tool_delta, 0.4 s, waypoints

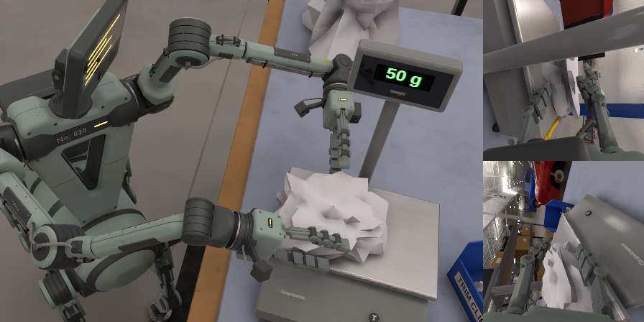R 209 761 501, 94 35 2, -35 94 -1, 55. L 258 765 715, -4 27 -96, -1 -96 -27, 53. Camera 1920, 5 73 68, 100 -7 0

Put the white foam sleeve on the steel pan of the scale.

R529496475501500500534 L506501454500500500537
